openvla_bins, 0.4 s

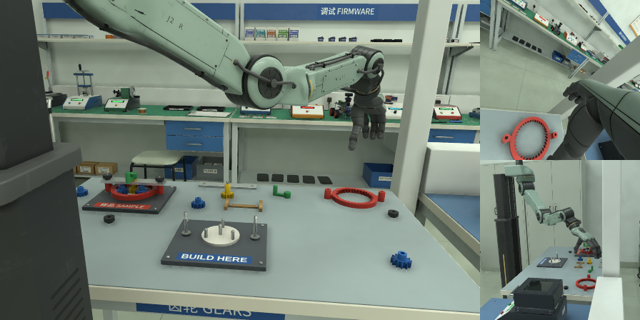R 359 -54 1005, -1 95 30, 57 -24 79, 115, tips 19 -27 139, 27 139 140, 5 140 141, -16 140 137. Base. Camera 415, 2 -96 -29

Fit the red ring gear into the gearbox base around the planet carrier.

127 156 136 128 128 128 255 128 128 128 128 128 128 128 128 128 128 128 128 128 128 128
